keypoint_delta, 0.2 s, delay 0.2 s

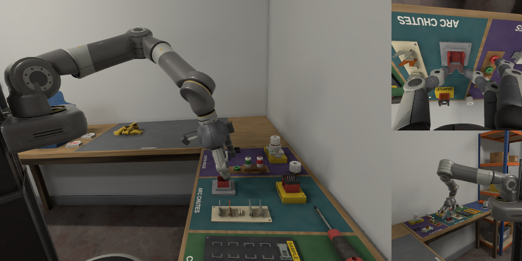R 70 340 628, 25 97 5, 10 -7 99, 31, tips 0 -29 176, 30 94 177, 0 25 178, -30 94 177. Base. Camera 414, -3 30 95, 100 8 0

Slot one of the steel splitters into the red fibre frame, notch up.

R500506500502498514500500484t500508498i500500500m500489496r500500500 B500500500
